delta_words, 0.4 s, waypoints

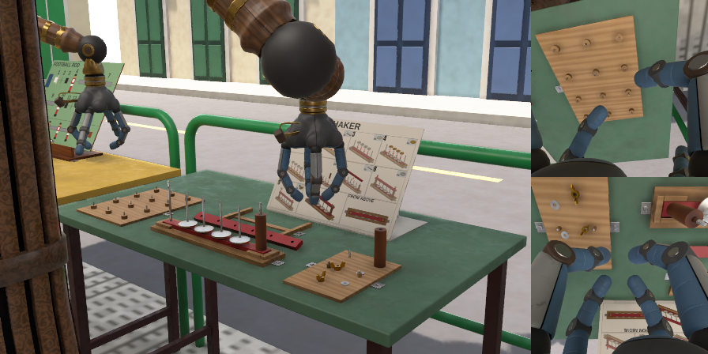R 96 362 1297, -1 100 0, -4 0 100, 39, tips 0 -29 179, 29 0 179, 0 29 178, -29 0 179. L -494 339 1764, 0 100 0, -99 0 13, 55, tips 0 38 168, 146 0 157, 0 -37 168, -146 0 157. Base. Camera 520, 0 24 97, 100 2 0

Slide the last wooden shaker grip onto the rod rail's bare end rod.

R right 92 down 28 near 27 tipaway 0 open 1t500500500i500500500m500500500r500500500 L right 0 open 1t500500500i500500500m500500500r500500500 B500500500
